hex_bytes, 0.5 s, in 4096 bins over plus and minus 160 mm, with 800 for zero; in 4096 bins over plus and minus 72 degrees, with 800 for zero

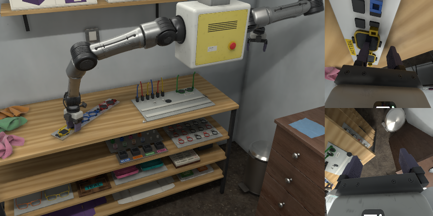R 607 654 1862, 0 100 0, 98 0 -18, 94. L -480 929 1356, -8 99 -9, 84 2 -53, 46. Base. Camera 959, 0 51 86, 100 0 0

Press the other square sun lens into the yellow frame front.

8008008008008008000007EA806768800800800800800800800
